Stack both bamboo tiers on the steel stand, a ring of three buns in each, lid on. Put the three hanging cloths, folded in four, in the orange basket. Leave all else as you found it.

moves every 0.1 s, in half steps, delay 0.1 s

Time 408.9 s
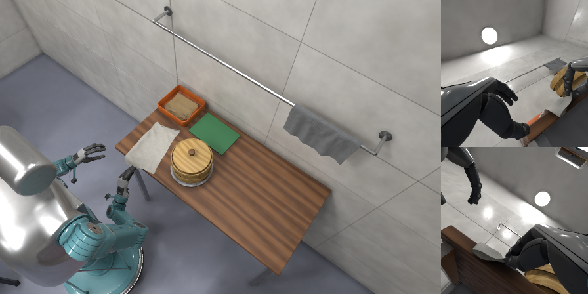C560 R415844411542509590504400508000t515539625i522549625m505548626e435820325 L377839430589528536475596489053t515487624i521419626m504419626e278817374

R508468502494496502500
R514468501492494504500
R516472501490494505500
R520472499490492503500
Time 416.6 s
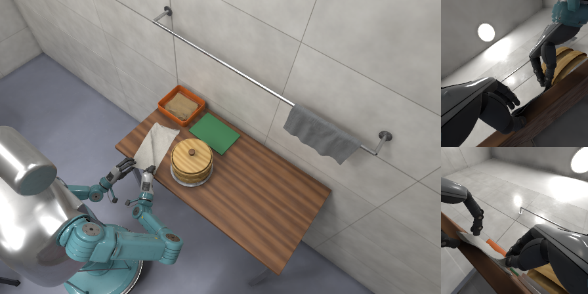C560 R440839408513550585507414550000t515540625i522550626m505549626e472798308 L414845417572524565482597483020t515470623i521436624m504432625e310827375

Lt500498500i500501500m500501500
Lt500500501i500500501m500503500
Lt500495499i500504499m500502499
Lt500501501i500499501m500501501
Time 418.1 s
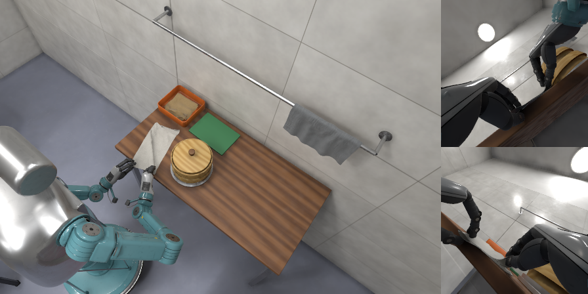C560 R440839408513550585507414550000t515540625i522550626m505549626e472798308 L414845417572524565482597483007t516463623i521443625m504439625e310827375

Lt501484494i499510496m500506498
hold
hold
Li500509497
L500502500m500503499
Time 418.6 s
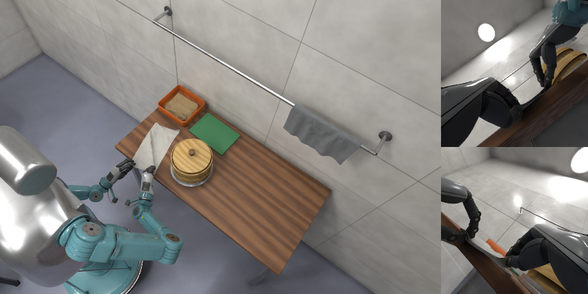C560 R440839408513550585507414550000t515540625i522550626m505549626e472798308 L414845417572524565482597483000t516459622i521445624m504442624e310827375

Lt501488496
Li499510497m500504499
hold
Lt501487495i499511496m500505498
Lt502486494
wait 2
R496500496502500500500 L496500496
R491502491504502500500 L491500491
R485504483506504500500 L487500485i500511496
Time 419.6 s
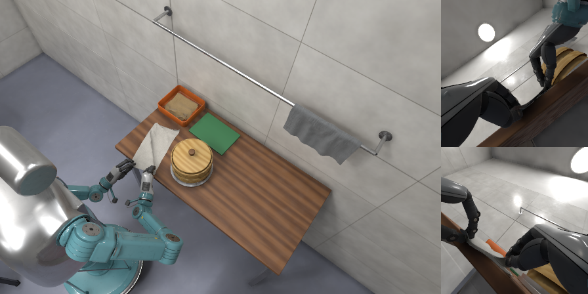C560 R439838408513549586507413549000t515540625i522550626m505549626e471798308 L414845416572525565482597483000t515459623i520445625m504443624e309827375

R483502481506506500500 L485498481
R481502479508508500500 L483498479
R481504479508508498500 L483498479
R483504481506506498500 L483498481m500502500
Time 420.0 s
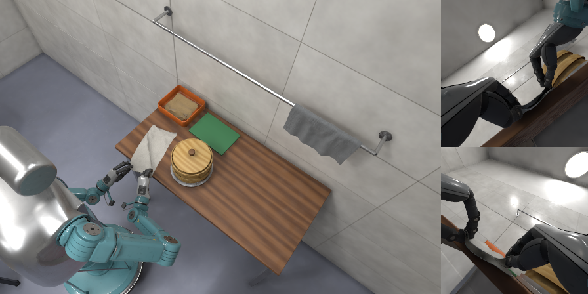C560 R435839403518544588509410543000t515540625i522550626m505549626e468802306 L410845412572525565482597483000t516459622i521446625m504446623e306827372

R485504485506504500500 L485500483
R487502489506504500500 L489500487t501486495e490498501
R491502491 L491500491i500512495
Lt501485494
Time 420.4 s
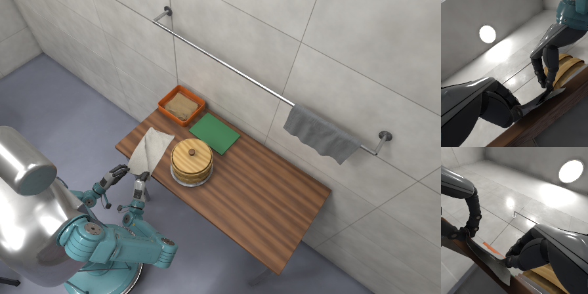C560 R432839401521541589510409540000t515540625i522550626m505549626e466805305 L407845409572525565482597483000t516458623i521445625m504446623e303826371

Lm500502499
Lt501485494i498512495
L500500500
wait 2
R502508500506500498500
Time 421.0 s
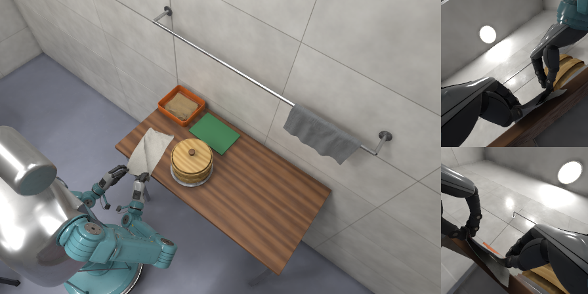C560 R432839400521541589510409540000t515540625i522550626m505549626e466805305 L407845409572524565482597483000t515458623i521445625m504446623e303826371

R502516500512500497500t502519493
R500518500514500497500t502514495i499492497m500498498
R500512500514500497500t501507497i499497498m499501498
R498506498t500497499i499510501m499509499
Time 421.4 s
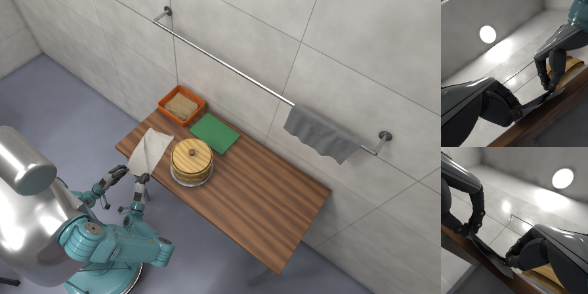C560 R433842400521531592507405531000t514540625i522551626m504550625e462808307 L407845409572525565482597483000t515458623i521445625m504446623e303826371

R498502494t500501499i499502500m500504500
R497504486506500498500t501495500i499507500m500509501
R495506480512502497500t501497500i500502499m500503500e490508505
R493512476516502497500t501492500i500508499m500507500
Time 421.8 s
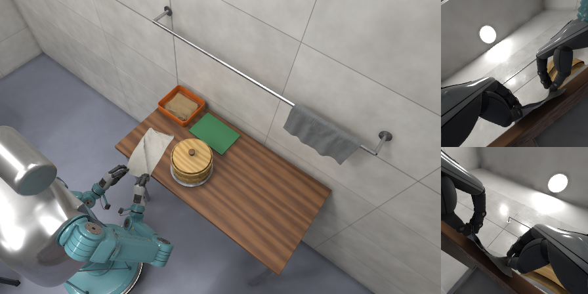C560 R432843397522526594506403525006t515537624i521557625m504558625e461809307 L407845409572524565482597483000t515458623i521445625m504446623e303826371

R492516474516504495500t500498500i500502500m500501500
R492520474516504495500t500493500i500506500m500506500
R493522478514504497500t500497500i500502500m500503500
R495520486512504497500t500492500i500508500m500508500
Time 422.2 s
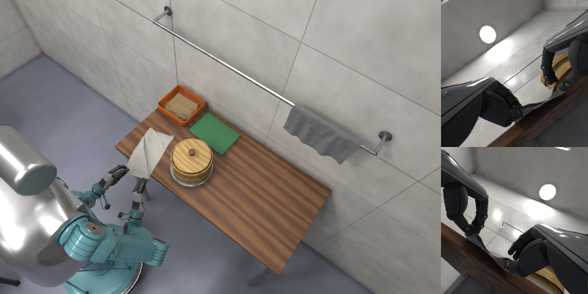C560 R430847392526514596504401514017t515531624i521563625m504563625e455813308 L407845409572525565482597483000t515458623i521445625m504446623e303826371

R498518492510502497500t500498500i500502500m500502500
R500512496t500493500i500506500m500506500
R500506498t500490500i500510500m500510500
Rt500487500i500513500m500513500
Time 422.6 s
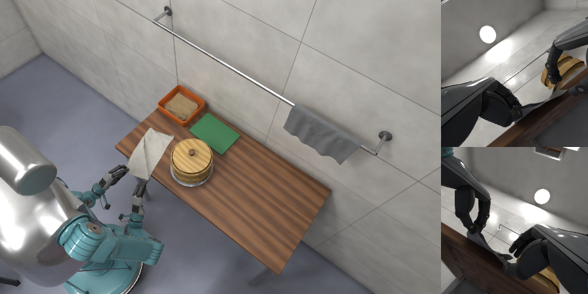C560 R430849392526511596503401510030t515524624i521569625m504570625e452816309 L407845409572524565482597483000t515458623i521445625m504446623e303826371

Rt500490500
hold
hold
hold
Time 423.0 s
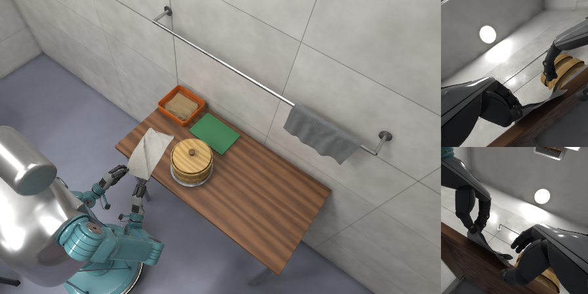C560 R430849392526511596503401511050t515514624i521579625m504579625e452816309 L407845409572524565482597483000t515458623i521445625m504446623e303826371

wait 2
R502496506i500501500
R505490514t500499500m500501500
R507490522
R510494527
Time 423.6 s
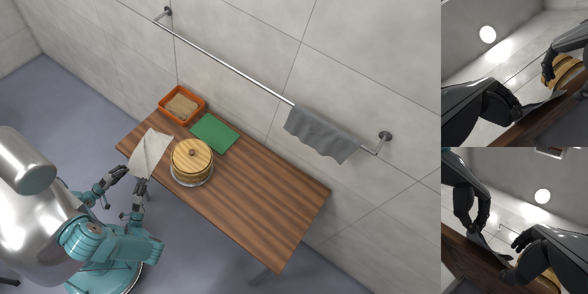C560 R431847394526511596503401511051t515514624i521580625m504580625e453815310 L407845409572524565482597483000t515458623i521445625m504446623e303826371

R510496529
R508498526
R505500520
R505500516t500503500i500497500m500497500
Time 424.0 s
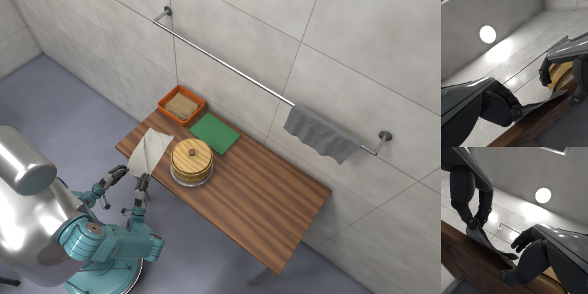C560 R433847400526511596503401511051t515514624i521580625m504580625e452815313 L407845409572524565482597483000t515458623i521445625m504446623e303826371

R502498508i500498500m500499500
Rt501509500i500495500m500497500
R500498500t500504500m500496500
R502498500t500504500i500495500m500495500
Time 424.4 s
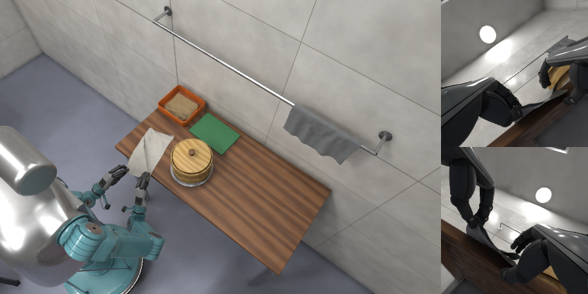C560 R433846401526511596503401511040t515520624i521575625m504576625e452815314 L407845409572524565482597483000t515458623i521445625m504446623e303826371

R502498500t500503500i500495500m500495500
R500498500t500504500i500495500m500495500
Rt500504500i500496500m500495500
R500498500i500499500m500499500
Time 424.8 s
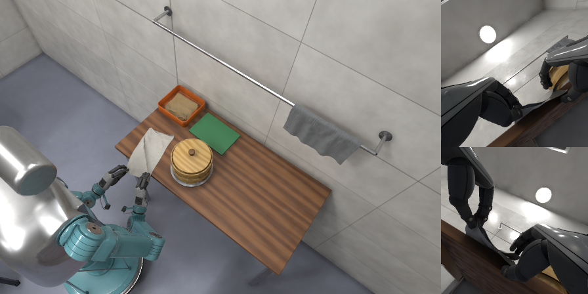C560 R433846401526511596503401511032t516523624i521570625m504571625e453815314 L407845409572524565482597483000t515458623i521445625m504446623e303826371

Rt500509498i500495499m500497499
Rt500501500i500499500m500499500
Rt500505499i500496500m500497500
Rt500499501i500500501m500499501
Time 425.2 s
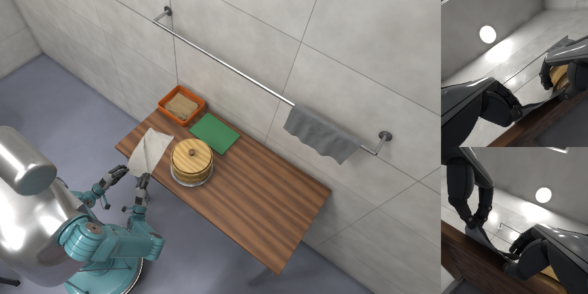C560 R433846401526511596503401511023t516529624i521566625m504568625e453815314 L407845409572524565482597483000t515458623i521445625m504446623e303826371

R500498498t500503500i500496500m500496500
R498496498i500495500m500495500
Rt500504500i500495500m500490500
R500500500i500495500m500495500
Rt499503500i500495500m500495500
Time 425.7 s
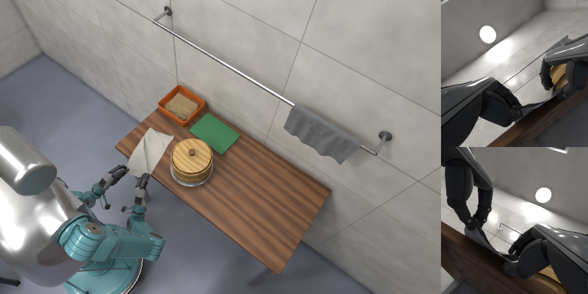C560 R433845400526511596503401511015t516531624i521562625m504561626e453814313 L407845409572524565482597483000t515458623i521445625m504446623e303826371

Rt499503500m500497500
Rt500503500
Rt500504500
Rt501505499i500495499m500497499
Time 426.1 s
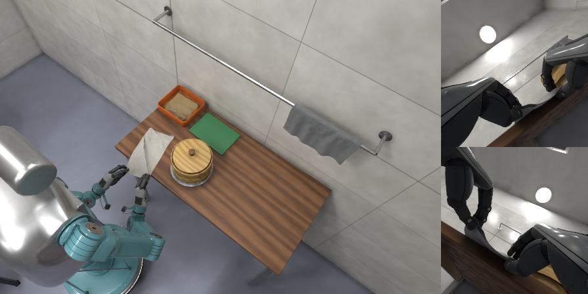C560 R433845400526511596503401511008t515534624i521557625m504557625e453814313 L407845409572524565482597483000t515458623i521445625m504446623e303826371

Rt501512496i500490497m500495498
Rt502516494i499488495m500493497
Rt501510496i499492497m500496498
Rt501513495i499490496m500496498
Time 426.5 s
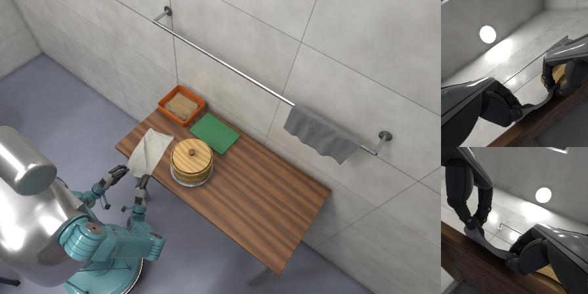C560 R433845400526511596503401511000t516540623i521553624m504552623e453814313 L407845409572524565482597483000t515458623i521445625m504446623e303826371

Rt501514495
Ri499489496
Rt502515494m501497499
Ri499488495m501496499
hold
hold
Rt502516494
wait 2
Ri500488495 Le501500490
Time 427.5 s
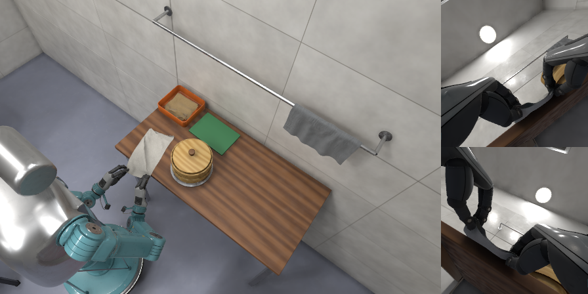C560 R433845400526511596503401511000t515540623i520553625m505551624e453814313 L407845409572524565482597483000t515458623i521445625m504446623e303826371

Rm500496498 Le504498474
Le508496461
Le509496457
R500496502498500500500 L500496504498502502500
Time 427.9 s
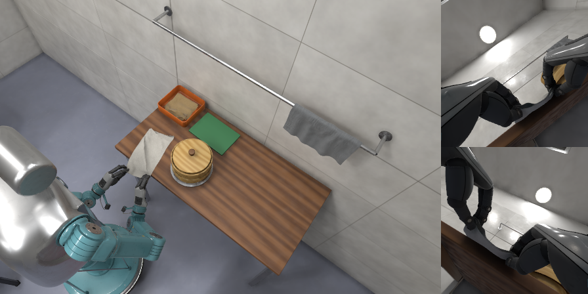C560 R433845400526511596503401511000t515540623i521553625m504551624e453814313 L407845409572524565482597483000t515458623i521445625m504446623e304826364

R498490502492500502500 L500490508496506504500
R496482504486500505500 L499484512496512506500
R494474506482500505500 L497478518494518508500
R495468510480500505500 L497470522493520508500
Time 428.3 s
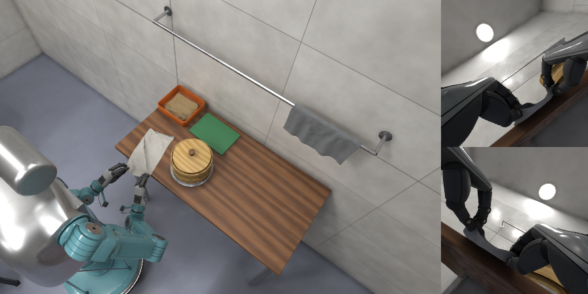C560 R432842401526520594506402519000t515540623i521553625m504551624e457812311 L407842411576530558476595482000t515458623i521445625m504446623e299825366

R495464512478500505500 L499466522493520508500e467494522
R495462512478500505500 L499466522495520510500e469492522
R493460512478500505500 L497464524495520510500
R491458515478500507500e526476498 L498462526493516510500
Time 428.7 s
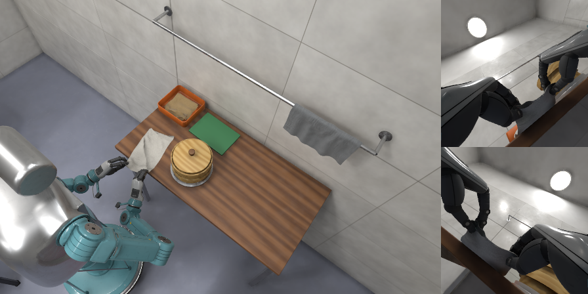C560 R431834404525538589510408537000t515540623i521553625m504551624e463807308 L407834416581539544465592482000t515458623i521445625m504446623e293823372

R491458517478500507500 L500458528491510515500
R493454520480502505500 L500454528491504517500
R493450522480504505500i499487495 L498450528491502519500
R491448525480504507500 L496448528489500521500
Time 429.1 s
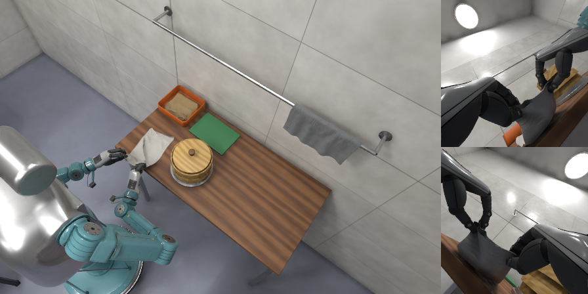C560 R429826408524551583515414549000t515540623i520553625m504551624e467803309 L407826421578550538455586478000t515458623i521445625m504446623e293823370

R490446527480504507500e510482531 L498446530489500521500
R492446527478504505500e510480539 L498448530491500521500e559510476
R494446526478502505500t502517494e509480544 L498448530491500519500e553512509
R493460518484502505500e506486534 L497462522493500514500e535510522
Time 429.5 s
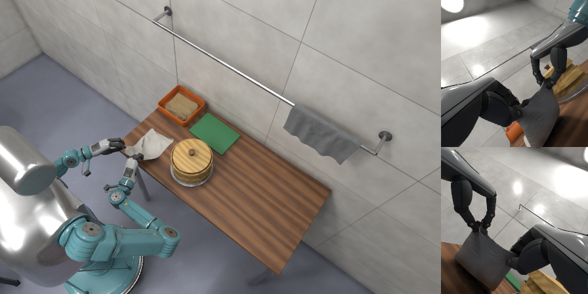C560 R427814413523565572520424562000t515540623i520553625m504551624e469799317 L406814428568565534442576471000t515458623i521445625m504446623e304826365

R498482508 L499482510e517504515
Rt502517493m500495498 L500496500498500502500e504500504
Ri500486494
R500500500
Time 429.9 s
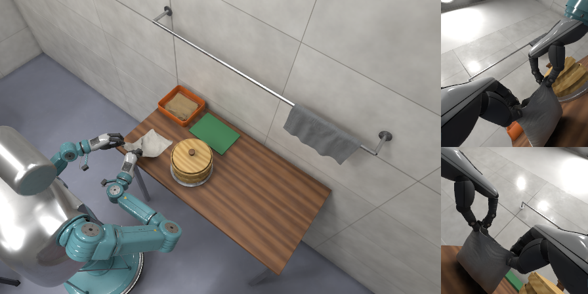C560 R427813414523567571521425563000t515540624i521553625m504550624e469798319 L406813429567567533441575470000t515458623i521445625m504446623e306826367

hold
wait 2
R499478510492500502500 L501478510496498506500e519504519
R497456518486500505500 L501456520495496512500e539508542
R497446522484500505500 L502446526493496514500e548508561
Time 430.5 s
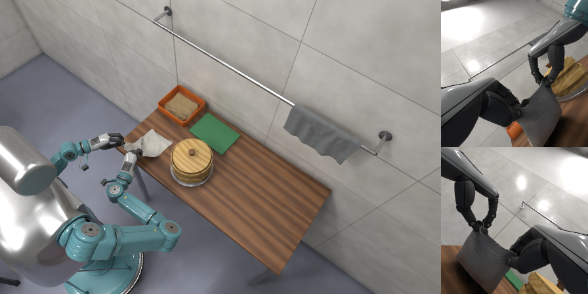C560 R427809415523569569522428566000t516540624i522553625m504550624e470796323 L406810430565569532439572469000t515458623i521445625m504446623e310827371

R497448522484500505500 L501448524491496517500e547504573
R497446522484500505500 L499446524491496517500e547498585
R497446522484500505500 L499446524493496514500e546490595
R499446522482500505500 L501446522493496514500e544482601
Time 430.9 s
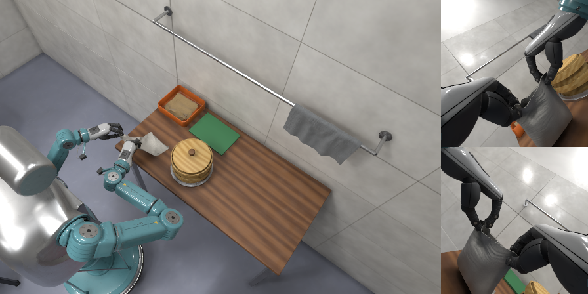C560 R426799419520577560524437573000t516541623i522553625m504550624e471789332 L405799435555578530432563463000t515458623i521445625m504446623e320827388

R499446522484500505500 L503446520491496515500e544470603
R499444520486500505500 L501446522493496514500e542460602
R499446520486500505500 L501446522493496512500e538454598
R501446522486500505500 L501446520493496510500e534448592
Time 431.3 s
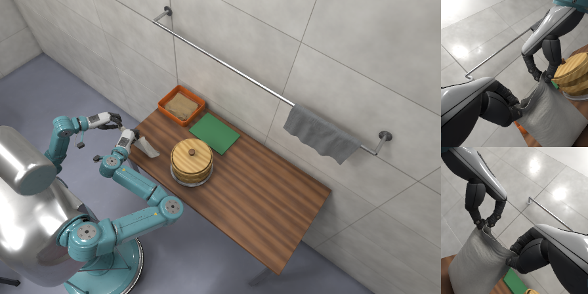C560 R426787423517584551526446580000t516541623i522553625m504550624e471780341 L406788439546584527427554457000t515458623i521445625m504446623e329819410

R499446520488500505500 L501446520495496510500e529442584
R499450518492500502500 L501450518495498510500e523442575
R501456516492500502500 L501456514494498508500e516446563
R501466514494500502500 L501466512e515458543
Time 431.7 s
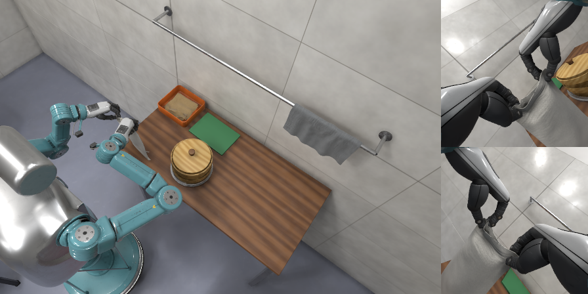C560 R426777427515589544528454584000t516541623i522553625m504550624e469772348 L406777443539589524425546453000t515457623i521445625m504446623e334807426

R500476508496500502500 L501474510498498504500
R500486504 L500486504
hold
hold
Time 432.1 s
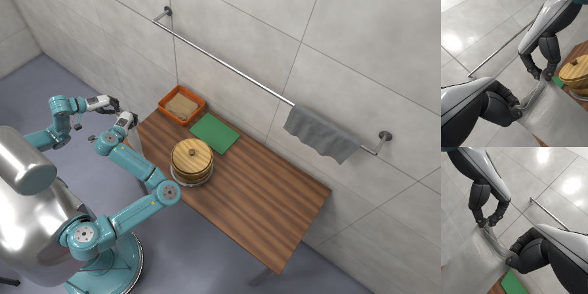C560 R426772429513590542528456585000t516541623i522553625m504550624e468769350 L405772445537590523424543452000t515458623i521445625m504446623e336803429

hold
hold
hold
hold
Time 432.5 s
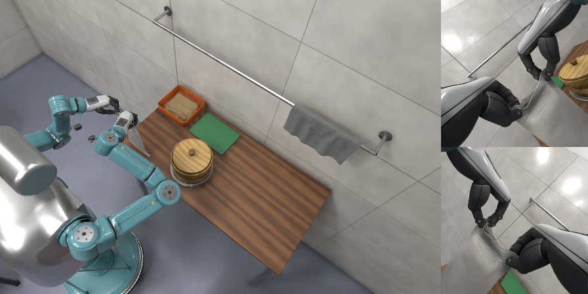C560 R426772429513590542528456585000t516541623i522553625m504550624e468769350 L405772445537590523424544452000t515458623i521445625m504446623e336803429

hold
hold
hold
hold
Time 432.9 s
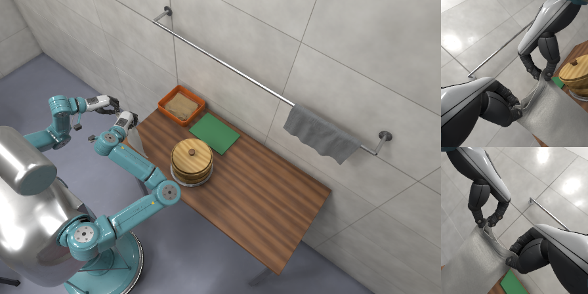C560 R426772429513590542528456585000t516541623i522553625m504550624e468769350 L405772445537590523424544452000t515458623i521445625m504446623e336803429

hold
hold
hold
hold
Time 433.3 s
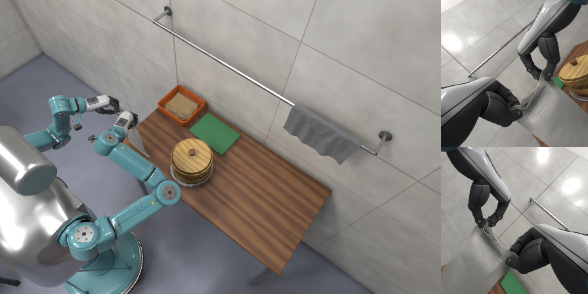C560 R426772429513590542528456585000t516541623i522553625m504550624e469769350 L405772445537590523424544452000t515458623i521445625m504446623e336803429

hold
hold
R500498500 L500498500
R500488500e486510503 L500488500e494488500
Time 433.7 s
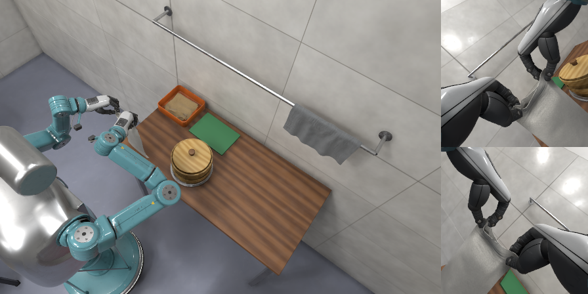C560 R426772429513590542528456585000t516541623i522553625m504550624e469769350 L405772445537590523424544452000t515458623i521445625m504446623e336803429

R498470498e472516504 L500472500e488468501
R498456498e462510502 L498456498e484452501
R498448498500500498500e460500502 L498448498e486444503
R500448500e462492502 L500448500500500500500e488444503
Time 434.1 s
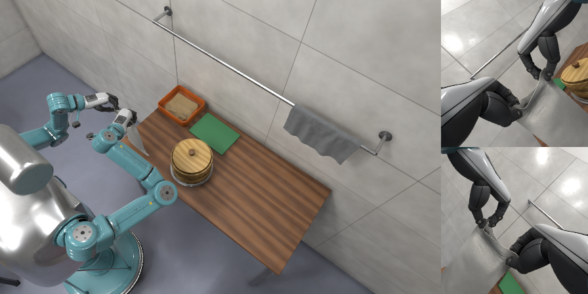C560 R426763429514590542528456585000t516541623i522553625m504550624e462771351 L405764445537590523424544452000t515458623i521445625m504446623e334793430

R502454502e466490500 L500452502e488448501
R502462502e466492498 L500460502e486452499
R500472500e466498494 L502472502e480462493
R500488502e468510496 Le482478493
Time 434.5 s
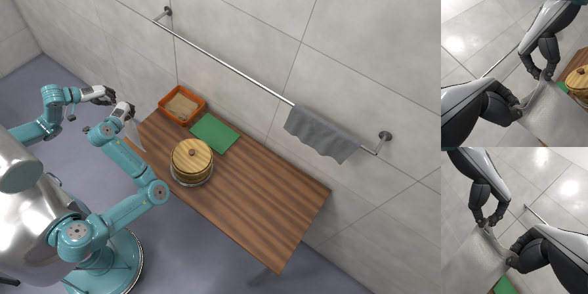C560 R426755429514590542528456586000t516541623i522553625m504550624e454769350 L406755445537590523424544452000t515458623i521445625m504446623e331783429

R502500502e480512499
hold
hold
hold
